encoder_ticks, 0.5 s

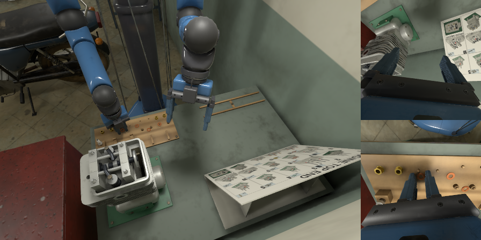R joints -19 -6 82 0 -76 -2, 364 -118 12, 0 0 -100, -36 93 0, 22. L joints -7 5 115 7 -95 -14, 527 137 276, 39 -17 -90, 39 92 0, 94. Torso joints 817. Base. Camera 803 73 714, -54 9 -84, 15 99 1
1831,1983,2977,2048,1183,2023,22,1974,2103,3352,2127,966,1886,94,817,0,0,2048

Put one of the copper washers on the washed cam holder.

1829,1982,2983,2046,1177,2024,0,1974,2104,3352,2127,966,1886,94,816,0,0,2048
